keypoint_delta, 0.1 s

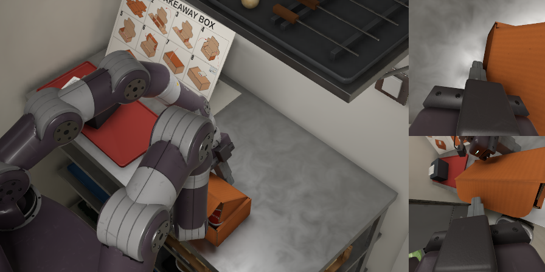R -68 1166 842, -16 63 76, 84 50 -23, 0. L 56 1260 959, 37 88 -29, -65 3 -76, 0. Base. Camera 1311, 0 75 66, 100 0 0

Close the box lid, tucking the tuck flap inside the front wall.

R502513503500500500500500500 L498500498502500502508498508 B500500500
